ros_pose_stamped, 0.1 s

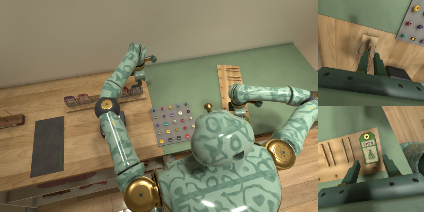R 374 -318 70, -10 -29 -95, -95 31 0, 59. L 657 138 139, 0 0 -100, -100 2 0, 15. Base. Camera 28 221 964, 48 -15 -86, -26 -97 2
right_pose: {position: {x: 0.3744, y: -0.3183, z: 0.0698}, orientation: {x: 0.580, y: -0.800, z: 0.091, w: 0.128}}
right_gripper: {position: 0.0587}
left_pose: {position: {x: 0.6567, y: 0.1381, z: 0.1389}, orientation: {x: -0.698, y: 0.716, z: -0.001, w: 0.001}}
left_gripper: {position: 0.0149}
base: {forward: 0.0000, left: 0.0000, turn_left: 0.000}

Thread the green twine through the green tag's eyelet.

right_pose: {position: {x: 0.3743, y: -0.3180, z: 0.0698}, orientation: {x: 0.580, y: -0.800, z: 0.091, w: 0.128}}
left_pose: {position: {x: 0.6433, y: 0.1710, z: 0.1441}, orientation: {x: -0.734, y: 0.679, z: 0.000, w: 0.000}}
left_gripper: {position: 0.0189}
